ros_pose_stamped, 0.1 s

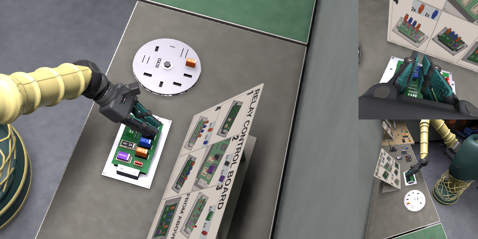R 774 -182 88, 73 -19 -65, -25 -97 0, 12. Camera 765 -838 1296, 6 49 -87, 100 2 8
pose: {position: {x: 0.7737, y: -0.1817, z: 0.0884}, orientation: {x: 0.902, y: -0.113, z: 0.412, w: 0.054}}
gripper: {position: 0.0117}

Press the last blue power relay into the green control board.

pose: {position: {x: 0.7744, y: -0.1820, z: 0.0865}, orientation: {x: 0.902, y: -0.113, z: 0.412, w: 0.053}}
gripper: {position: 0.0000}
